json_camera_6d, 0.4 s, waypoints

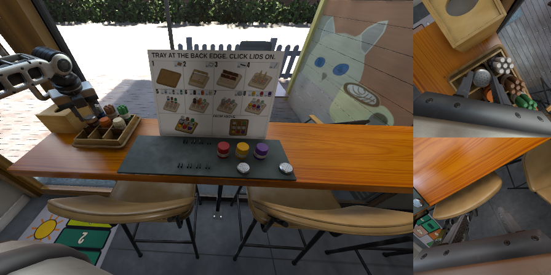R 510 58 271, 0 73 68, 96 20 -22, 70. L -448 -84 570, -17 58 80, 73 -47 50, 39. Base. Head 17 43. Camera 411, 0 -73 -68
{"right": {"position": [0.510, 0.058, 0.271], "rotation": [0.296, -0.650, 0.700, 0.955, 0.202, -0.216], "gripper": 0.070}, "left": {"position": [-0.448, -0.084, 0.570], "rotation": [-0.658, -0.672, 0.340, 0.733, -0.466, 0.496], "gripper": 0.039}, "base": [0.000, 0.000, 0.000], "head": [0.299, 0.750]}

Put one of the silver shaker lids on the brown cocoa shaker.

{"right": {"position": [0.510, 0.058, 0.272], "rotation": [0.296, -0.650, 0.700, 0.955, 0.203, -0.216], "gripper": 0.070}, "left": {"position": [-0.448, -0.089, 0.565], "rotation": [-0.658, -0.672, 0.340, 0.733, -0.466, 0.496], "gripper": 0.000}, "base": [0.000, 0.000, 0.000], "head": [0.296, 0.750]}
